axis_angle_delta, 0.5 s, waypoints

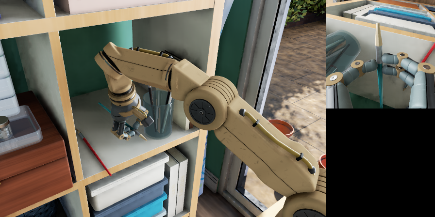R 159 -413 77, -25 -15 -96, 95 17 -27, 5, tips 0 -11 108, 10 8 109, -10 8 109. Camera 440 102 514, -50 -69 -53, -82 57 3

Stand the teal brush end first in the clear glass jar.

position: -2.0 0.5 8.7; rotation: -0.25 0.83 0.50 34.4; gripper: 0.4; thumb: 0.0 0.1 -0.1; index: 0.0 -0.1 0.0; middle: 0.0 -0.1 -0.1
